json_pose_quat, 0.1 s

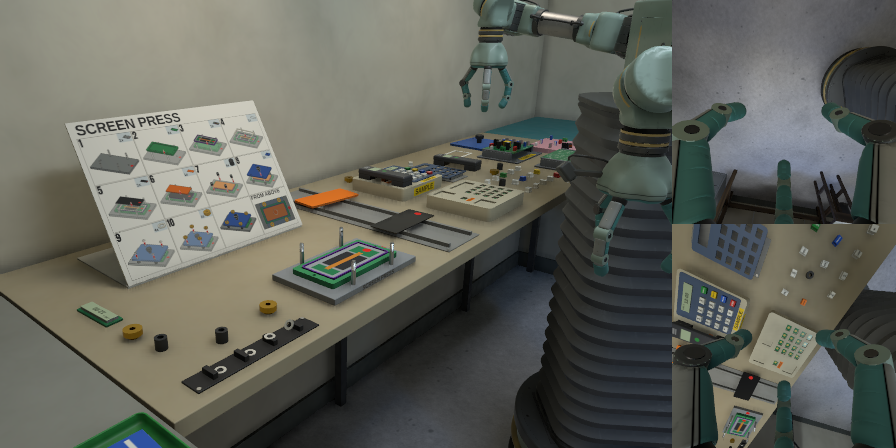R 400 -203 1037, -1 0 -100, -78 63 1, 81, tips 0 -49 147, 42 24 146, -42 24 146. L 304 506 920, -1 1 -100, 20 -98 -1, 95, tips 0 55 146, 48 -28 146, -48 -27 147. Base. Camera 640 1270 1229, 9 -94 -34, -100 -10 0
{"right": {"position": [0.400, -0.203, 1.037], "rotation": [0.001, 0.430, -0.903, -0.003], "gripper": 0.081, "thumb": [0.000, -0.049, 0.147], "index": [0.042, 0.024, 0.146], "middle": [-0.042, 0.024, 0.146]}, "left": {"position": [0.304, 0.506, 0.920], "rotation": [0.006, -0.995, -0.103, 0.003], "gripper": 0.095, "thumb": [0.000, 0.055, 0.146], "index": [0.048, -0.028, 0.146], "middle": [-0.048, -0.027, 0.147]}, "base": [0.000, 0.000, 0.000]}

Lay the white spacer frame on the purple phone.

{"right": {"position": [0.406, -0.276, 1.013], "rotation": [-0.002, 0.558, -0.830, -0.001], "thumb": [0.000, -0.049, 0.146]}, "left": {"position": [0.304, 0.505, 0.920], "thumb": [0.000, 0.056, 0.146]}}
